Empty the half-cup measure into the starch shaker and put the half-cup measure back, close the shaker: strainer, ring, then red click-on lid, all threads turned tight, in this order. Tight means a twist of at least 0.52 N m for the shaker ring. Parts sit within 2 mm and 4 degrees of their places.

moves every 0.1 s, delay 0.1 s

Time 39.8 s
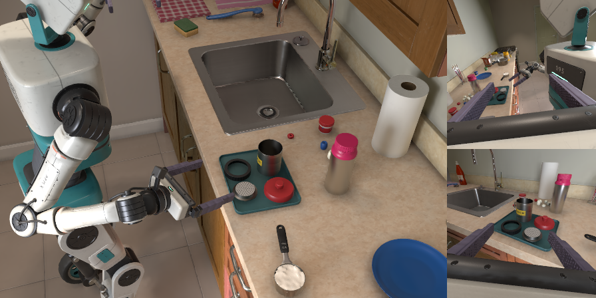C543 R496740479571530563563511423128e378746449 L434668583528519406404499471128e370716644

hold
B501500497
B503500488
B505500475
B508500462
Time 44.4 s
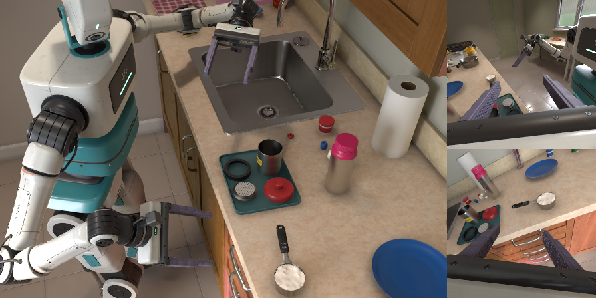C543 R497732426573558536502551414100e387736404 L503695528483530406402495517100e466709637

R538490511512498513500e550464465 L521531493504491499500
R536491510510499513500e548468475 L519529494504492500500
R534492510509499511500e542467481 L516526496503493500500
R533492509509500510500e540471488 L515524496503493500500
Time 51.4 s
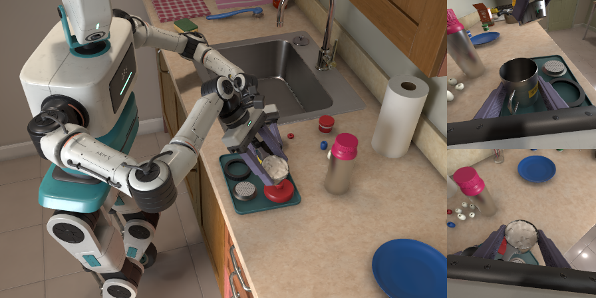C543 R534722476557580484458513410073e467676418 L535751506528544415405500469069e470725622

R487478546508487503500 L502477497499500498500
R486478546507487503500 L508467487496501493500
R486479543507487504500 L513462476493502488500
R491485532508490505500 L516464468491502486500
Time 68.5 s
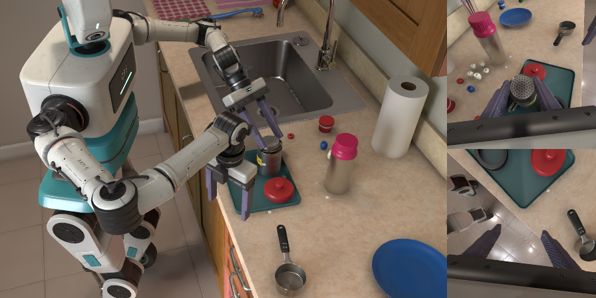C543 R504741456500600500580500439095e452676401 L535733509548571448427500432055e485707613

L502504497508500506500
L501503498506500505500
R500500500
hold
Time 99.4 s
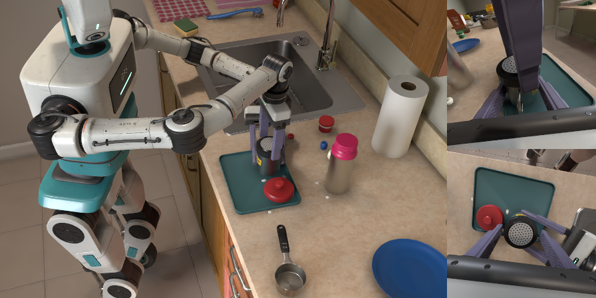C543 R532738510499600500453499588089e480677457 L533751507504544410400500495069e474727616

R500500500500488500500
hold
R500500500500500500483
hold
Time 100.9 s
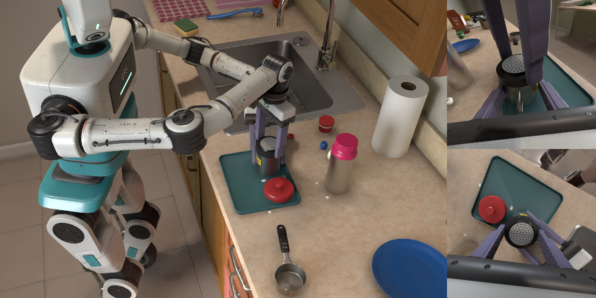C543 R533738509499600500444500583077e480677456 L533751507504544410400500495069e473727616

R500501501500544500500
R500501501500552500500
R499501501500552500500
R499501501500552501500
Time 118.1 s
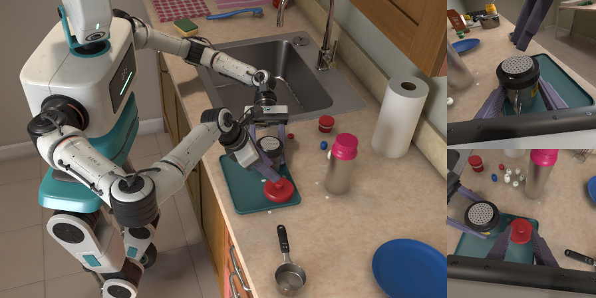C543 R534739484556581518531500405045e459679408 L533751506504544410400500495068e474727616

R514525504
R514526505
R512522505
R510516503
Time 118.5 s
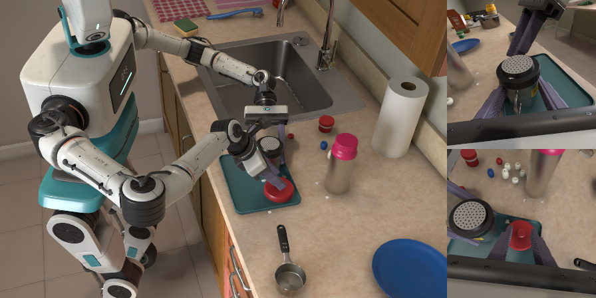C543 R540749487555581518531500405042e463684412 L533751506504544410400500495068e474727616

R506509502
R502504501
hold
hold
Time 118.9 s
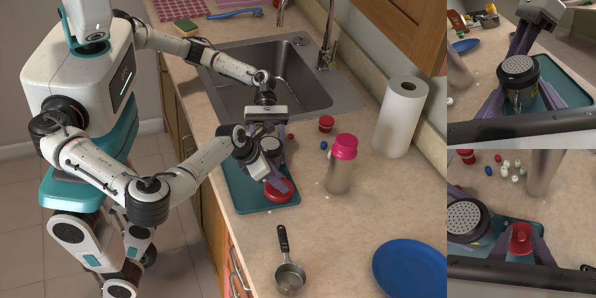C543 R542752487556581518531500405042e464685413 L533751506504544410400500495068e474727616

R500500500500500500460
R500500499500500500460
R500500499500500500460
hold
R500500500500500500464
hold
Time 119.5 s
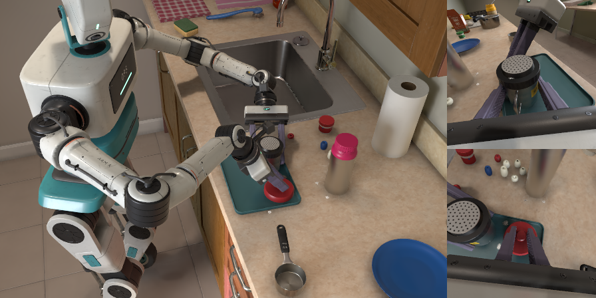C543 R542752487556581518531500405023e464685413 L533751506504544410400500495068e474727616

R500498500
R500489500
R500476500
R500463499e498479499
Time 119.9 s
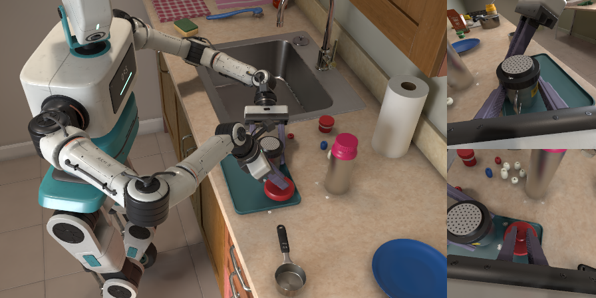C543 R542747487556581518531500405022e463683412 L533751506504544410400500495068e474727616

R500454499
R497451508
R494455519
R491470533
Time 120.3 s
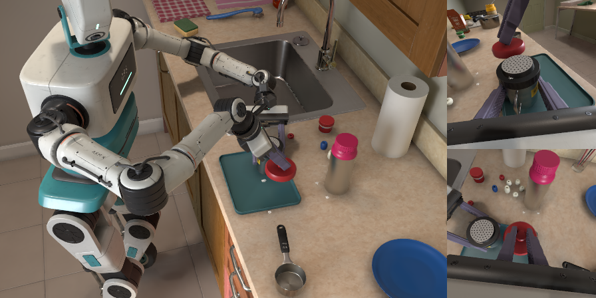C543 R541727490556581519531500405022e464673414 L533751506504544410400500495068e474727616

R489486540
R491497535
R494500525e509494517
R497501512
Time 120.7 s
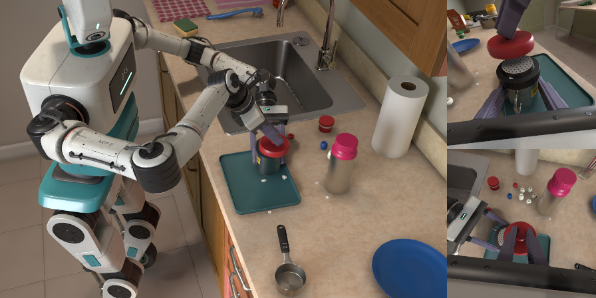C543 R537724505556581518531500405022e469669424 L533751506504544410400500495068e474727616

R499501504
hold
hold
hold
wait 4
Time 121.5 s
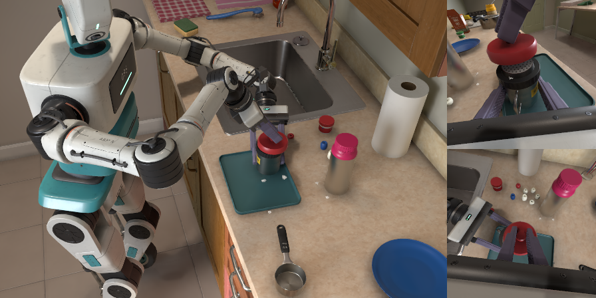C543 R537724506556581518531500405022e469669424 L533751506504544410400500495068e474727616

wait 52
R496502505500500496500
R492505509501501493500
R491508510502501493500
R494510508502500495500
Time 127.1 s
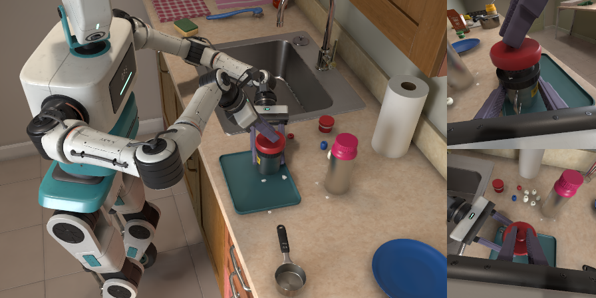C543 R534726509562576519530499405022e470671424 L533751506504544410400500495068e474727616

R500509505501500497500
R504507502
R504504501499500502500
R503503501499500505500
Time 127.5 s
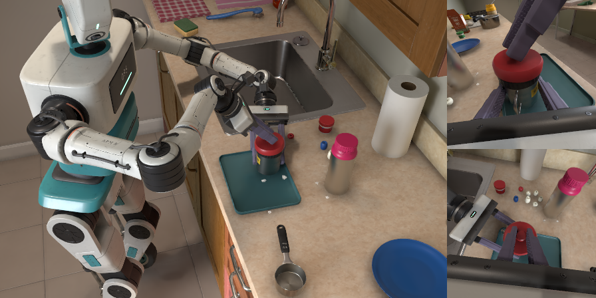C543 R535729510563575519530499405022e471673425 L533751506504544410400500495068e474727616

R502503500498500507500
R500505500498500507500
R498510499498500505500
R496517498498500504500
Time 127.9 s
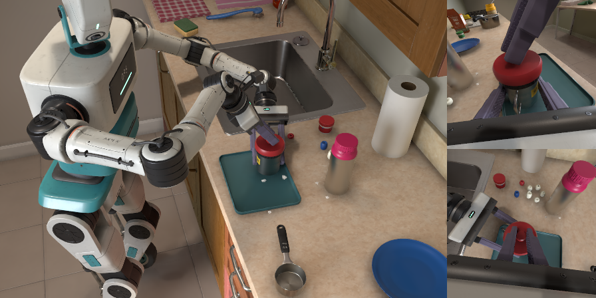C543 R535730510556581518530500405022e472672428 L533751506504544410400500495068e474727616

R494524497497500505500
R493530496497501507500
R493531496
R494529496
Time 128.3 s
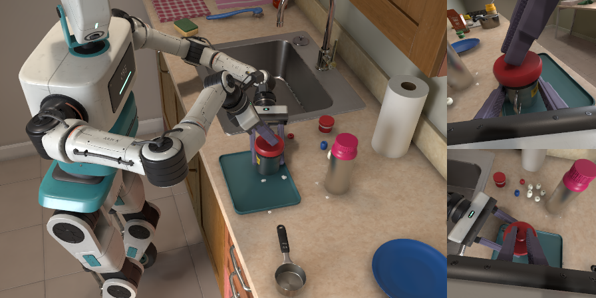C543 R535731510556581517530500405023e472673428 L533751506505544410400500495068e474727616

R496521497498500505500
R498511498499500502500
R499502499499500501500e499496499
R500495499500500500500e499493501
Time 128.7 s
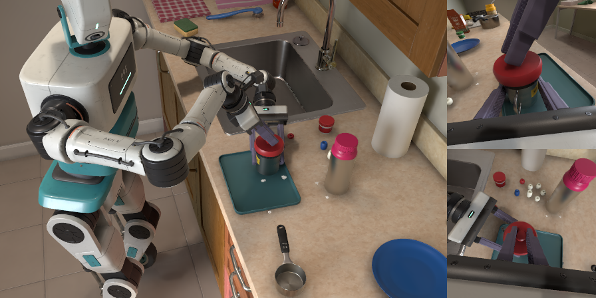C543 R535731510555581517530500405022e472672428 L533751506504544410400500495068e474727616

R501494500500500499500
hold
R500497500
hold
hold
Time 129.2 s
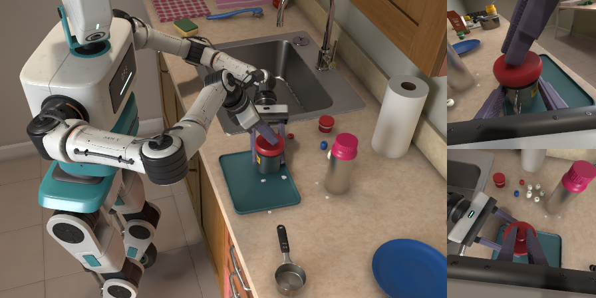C543 R535730510556581517530500405022e472671428 L533750506505544410400501495068e474726616

hold
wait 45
R499501500
R499503500500500500528 L500504501500500501532
R499503499
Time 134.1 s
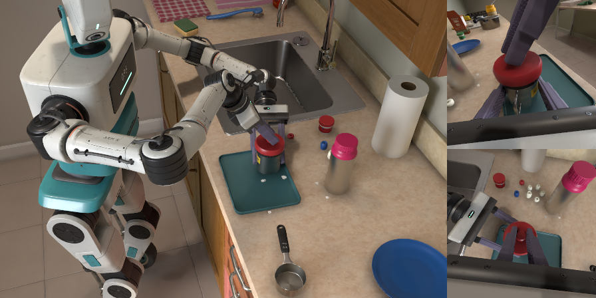C543 R535730510556581517530500405022e472671428 L533750506504544410400500495068e474727616

hold
hold
hold
hold
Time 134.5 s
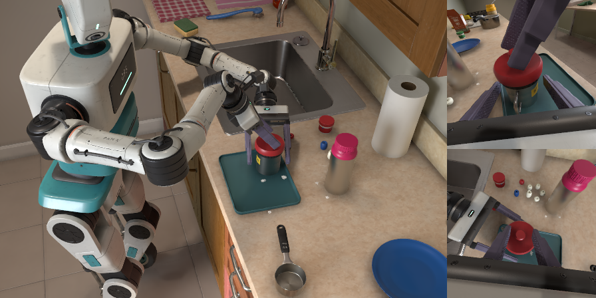C543 R535730510556581517530500405050e472671428 L533751507504544410400500495100e474727616

R499500500 L500499501
R496492499 L499493508
R491482498 L499485518
R485470496 L499477528
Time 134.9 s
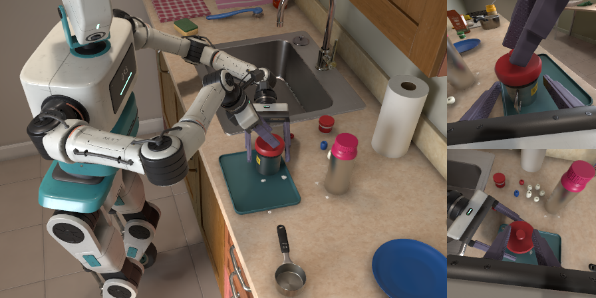C543 R533727510556581517530500405050e471670427 L533748510504544410400500495100e473725619

R482462495 L498472535
R480460494 L499470538
R481463494 L499471537
R486471496 L499477529
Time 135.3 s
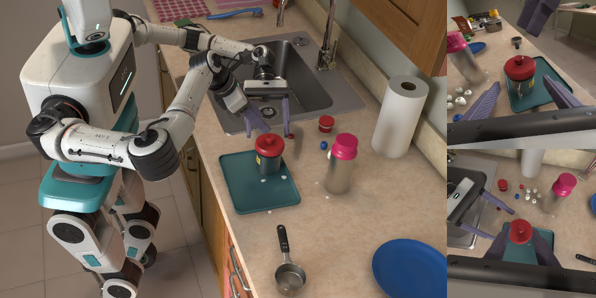C543 R525710507556581517530500405050e466662423 L532735526504544410400500495100e469719629

R490480497 L499485519
R495490498 L499493509
Re498495500
L500500500
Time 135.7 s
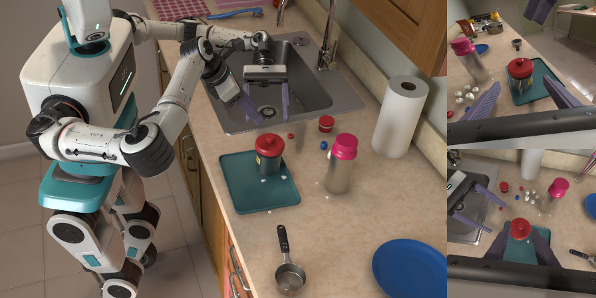C543 R522705506556581517530500405050e465658422 L532731531504544410400500495100e467716632

hold
hold
hold
hold
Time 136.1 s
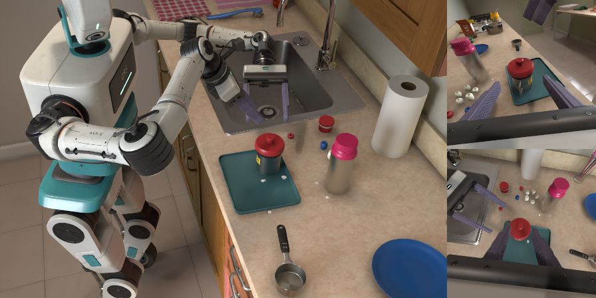C543 R522705506556581517530500405050e465658423 L532731531504544410400500495100e467716632

hold
hold
hold
hold
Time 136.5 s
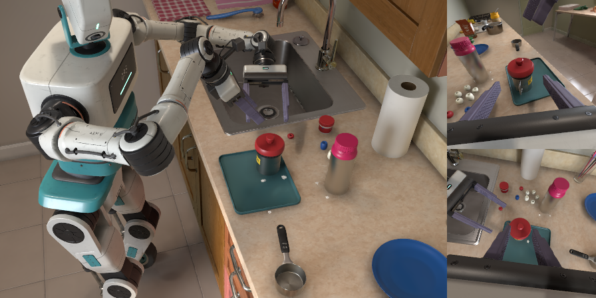C543 R522705506556581517530500405050e465658423 L532731531504544410400500495100e467716632

done
